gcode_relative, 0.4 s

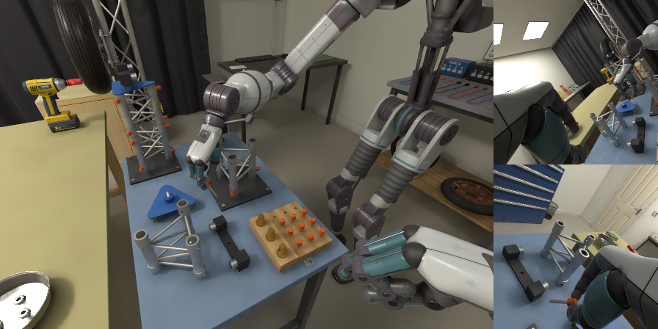R 724 -8 828, 6 5 -100, 80 59 8, 0, tips 21 44 153, 24 74 154, 9 55 78. L 599 443 973, 41 -40 -82, -58 58 -57, 11, tips 22 -36 153, 23 -81 155, 9 -54 93. Base. Camera 797 528 1283, -29 -75 -60, -93 36 -1

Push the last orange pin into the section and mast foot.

T1 G91 G1 X19.3 Y-87.5 Z-24.7 A14.3 B6.2 C2.3 S0.3
T2 G91 G1 X0.0 Y0.0 Z0.0 A0.0 B0.0 C0.0 S11.0
